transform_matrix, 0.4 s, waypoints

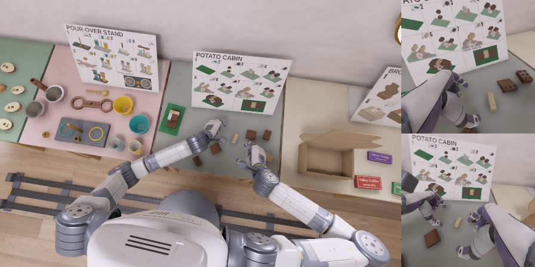R 403 -220 935, 15 44 -89, 95 -32 0, 39, tips 15 9 124, 15 84 125, 6 43 74, -10 40 66, -21 39 59. L 499 -133 866, 0 -50 -86, -100 -2 1, 46, tips 15 -5 124, 15 -88 125, 7 -44 74, -10 -40 66, -21 -39 60. Base. Camera 198 -68 1904, 26 4 -96, 15 -99 0
right matrix: 0.287 0.946 0.149 0.403 0.837 -0.324 0.441 -0.220 0.465 -0.002 -0.885 0.935; gripper: 0.039; thumb: 0.015 0.009 0.124; index: 0.015 0.084 0.125; middle: 0.006 0.043 0.074; ring: -0.010 0.040 0.066; little: -0.021 0.039 0.059
left matrix: 0.018 -1.000 0.002 0.499 -0.864 -0.017 -0.503 -0.133 0.503 0.008 -0.864 0.866; gripper: 0.046; thumb: 0.015 -0.005 0.124; index: 0.015 -0.088 0.125; middle: 0.007 -0.044 0.074; ring: -0.010 -0.040 0.066; little: -0.021 -0.039 0.060
base: 0.000 0.000 0.000

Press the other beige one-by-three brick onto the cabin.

right matrix: 0.285 0.947 0.149 0.403 0.838 -0.321 0.441 -0.220 0.465 0.000 -0.885 0.936; gripper: 0.040; thumb: 0.015 0.009 0.125; index: 0.015 0.084 0.126; little: -0.021 0.040 0.059
left matrix: -0.240 -0.959 -0.153 0.486 -0.807 0.284 -0.518 -0.186 0.540 -0.001 -0.842 0.859; thumb: 0.015 -0.006 0.124
base: 0.000 -0.001 -0.001
